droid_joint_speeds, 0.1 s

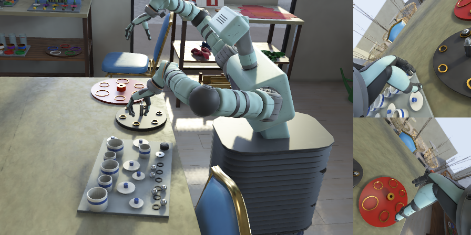R joints 144 100 -88 107 -115 99 -173, 555 -335 274, 0 0 -100, 100 0 0, 81, tips 13 -10 103, 18 89 104, 3 90 105. L joints 123 60 -82 116 96 -92 111, 577 67 104, 0 0 -100, -100 8 0, 32, tips 13 -17 104, 18 -62 106, 3 -61 105. Torso joints 66. Base. Camera 675 1303 765, -17 -86 -48, -99 16 7

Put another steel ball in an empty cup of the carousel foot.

[0.00, 0.00, 0.00, 0.00, 0.00, 0.00, 0.00, 0.00, 0.000, 0.000, 0.000, 0.000, 0.000, 0.000, 0.000, 0.000, 0.000, -0.16, 0.73, 0.04, 0.40, 0.00, 0.09, -0.20, 0.61, 0.000, 0.000, 0.000, 0.000, 0.000, 0.000, 0.000, 0.000, 0.000, 0.000, 0.000, 0.000, 0.00]
